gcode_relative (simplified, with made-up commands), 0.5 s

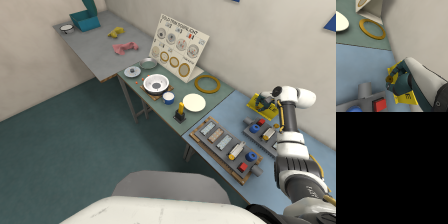R 555 -470 97, 0 0 -100, 99 10 0, 10, tips 15 29 124, 15 64 126, 7 45 64, -10 42 56, -22 42 51. Base. Camera 64 0 709, 57 4 -82, 7 -100 0

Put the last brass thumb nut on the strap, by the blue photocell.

G91 G1 X-14.0 Y-3.3 Z7.3 A-0.3 B-0.3 C9.3 S0.0
